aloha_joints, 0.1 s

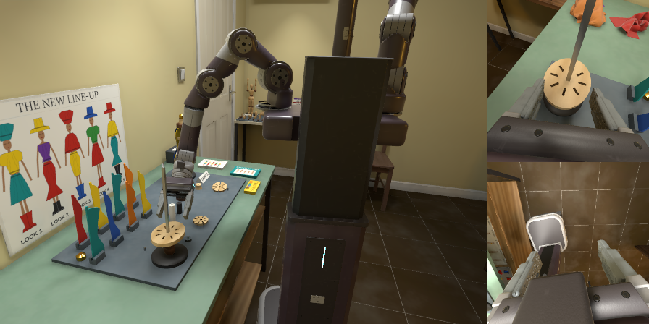R joints 21 8 24 128 0 19 -21, 303 -279 350, 0 0 -100, 0 -100 0, 94. L joints 107 51 77 41 82 -54 166, -218 486 138, -83 -2 -56, -2 100 0, 74. Torso joints 882. Base. Camera -1003 197 621, 93 8 -35, 10 -99 2
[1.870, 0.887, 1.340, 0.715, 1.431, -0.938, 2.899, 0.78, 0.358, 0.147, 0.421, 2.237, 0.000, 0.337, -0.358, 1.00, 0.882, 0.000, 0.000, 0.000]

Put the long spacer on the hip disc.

[1.703, 0.904, 1.241, 0.751, 1.757, -0.967, 2.837, 0.52, 0.359, 0.147, 0.421, 2.237, 0.001, 0.338, -0.360, 1.00, 0.882, 0.000, 0.000, 0.000]
